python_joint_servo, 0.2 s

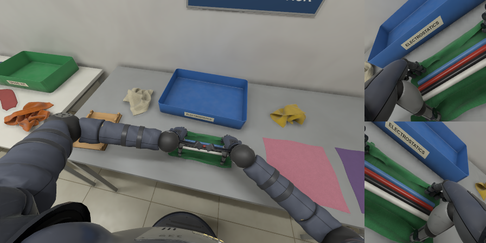R joints 18 32 -49 115 4 -77 60, 463 -119 14, 2 6 -100, 100 -4 2, 94, tips 15 -9 124, 21 99 125, 4 102 125, -13 99 122, -28 98 106. L joints 58 35 -98 111 16 -71 92, 471 74 14, 2 -6 -100, -100 4 -2, 94, tips 15 9 123, 21 -99 126, 4 -100 125, -13 -99 122, -27 -95 107. Torso joints 788. Base. Head 10 52. Camera 123 13 642, 61 11 -79, 17 -98 0
right.servo_j([0.309, 0.559, -0.863, 2.010, 0.072, -1.343, 1.039])
right.gripper.move(0.094)
right.move_thumb(0.015, -0.009, 0.124)
right.move_index(0.021, 0.099, 0.125)
right.move_middle(0.004, 0.102, 0.125)
right.move_ring(-0.013, 0.099, 0.122)
right.move_little(-0.028, 0.098, 0.106)
left.servo_j([1.017, 0.612, -1.703, 1.942, 0.285, -1.236, 1.609])
left.gripper.move(0.094)
left.move_thumb(0.015, 0.009, 0.123)
left.move_index(0.021, -0.099, 0.126)
left.move_middle(0.004, -0.100, 0.125)
left.move_ring(-0.013, -0.099, 0.122)
left.move_little(-0.027, -0.095, 0.107)
torso.move(0.788)
base.move(0.000, 0.000, 0.000)
head.move(0.175, 0.909)

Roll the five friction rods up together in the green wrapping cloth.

right.servo_j([0.305, 0.560, -0.865, 2.007, 0.070, -1.340, 1.040])
right.gripper.move(0.095)
right.move_thumb(0.015, -0.012, 0.123)
right.move_index(0.021, 0.102, 0.125)
right.move_middle(0.004, 0.108, 0.125)
right.move_ring(-0.013, 0.103, 0.122)
right.move_little(-0.028, 0.102, 0.104)
left.servo_j([1.010, 0.611, -1.706, 1.938, 0.279, -1.233, 1.611])
left.gripper.move(0.096)
left.move_thumb(0.015, 0.012, 0.122)
left.move_index(0.021, -0.103, 0.126)
left.move_middle(0.004, -0.108, 0.125)
left.move_ring(-0.013, -0.102, 0.122)
left.move_little(-0.028, -0.101, 0.104)
head.move(0.177, 0.909)
